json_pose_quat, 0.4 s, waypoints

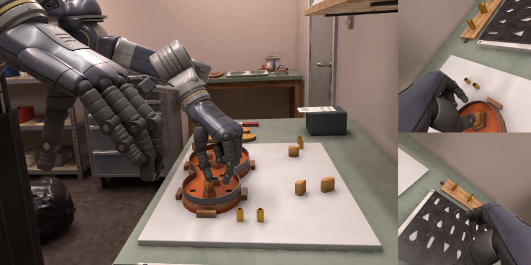R 416 -443 216, 0 0 -100, 100 0 0, 96, tips 15 -12 123, 21 106 124, 4 106 125, -13 107 122, -28 104 102. L 479 -118 78, -2 -5 -100, -90 44 0, 12, tips 15 -28 125, 15 -66 126, 6 -43 73, -10 -41 65, -22 -39 59. Base. Camera 593 -780 331, -20 95 -24, 98 20 -6
{"right": {"position": [0.416, -0.443, 0.216], "rotation": [0.001, -0.707, -0.707, 0.000], "gripper": 0.096, "thumb": [0.015, -0.012, 0.123], "index": [0.021, 0.106, 0.124], "middle": [0.004, 0.106, 0.125], "ring": [-0.013, 0.107, 0.122], "little": [-0.028, 0.104, 0.102]}, "left": {"position": [0.479, -0.118, 0.078], "rotation": [0.020, 0.528, -0.849, 0.015], "gripper": 0.012, "thumb": [0.015, -0.028, 0.125], "index": [0.015, -0.066, 0.126], "middle": [0.006, -0.043, 0.073], "ring": [-0.010, -0.041, 0.065], "little": [-0.022, -0.039, 0.059]}, "base": [0.000, 0.000, 0.000]}

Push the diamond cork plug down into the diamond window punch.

{"right": {"position": [0.418, -0.443, 0.215], "rotation": [0.002, -0.707, -0.707, 0.000]}, "left": {"position": [0.480, -0.118, 0.053], "rotation": [0.020, 0.528, -0.849, 0.013], "index": [0.015, -0.066, 0.125], "middle": [0.006, -0.043, 0.074], "ring": [-0.010, -0.040, 0.066], "little": [-0.021, -0.039, 0.059]}}
